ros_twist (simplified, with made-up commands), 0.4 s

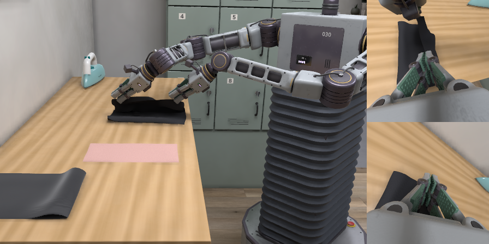R 731 -487 963, 35 -68 -64, -69 -65 31, 2. L 578 -329 966, 35 -69 -63, -70 -64 31, 2. Camera 1660 709 1379, -70 -64 -33, -68 73 2

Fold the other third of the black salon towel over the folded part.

right_twist: {linear: {x: 0.050, y: 0.041, z: -0.080}, angular: {x: -0.17, y: 0.17, z: 0.00}}
right_gripper: {position: 0.000}
left_twist: {linear: {x: 0.058, y: 0.048, z: -0.081}, angular: {x: -0.18, y: 0.19, z: 0.01}}
left_gripper: {position: 0.000}
